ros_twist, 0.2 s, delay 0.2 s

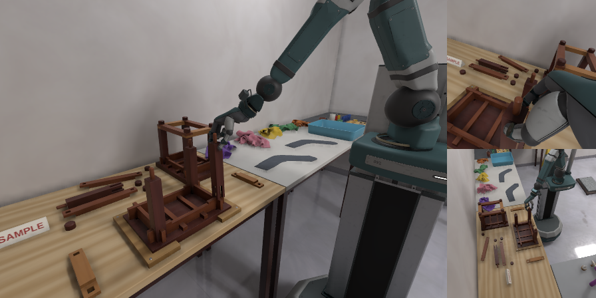R 392 -419 1050, 50 3 -86, 0 -100 -4, 16, tips 18 25 124, 15 67 125, 6 45 62. Base. Camera 834 73 1267, -66 -68 -33, -72 69 0

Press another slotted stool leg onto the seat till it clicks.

twist: {linear: {x: 0.000, y: 0.001, z: 0.019}, angular: {x: 0.00, y: 0.00, z: 0.00}}
gripper: {position: 0.001}
thumb: {thumb_x: 0.000, thumb_y: 0.000, thumb_z: 0.000}
index: {index_x: 0.000, index_y: 0.000, index_z: 0.000}
middle: {middle_x: 0.000, middle_y: 0.000, middle_z: 0.000}
cmd_vel: {linear: {x: 0.000, y: 0.000}, angular: {z: 0.00}}
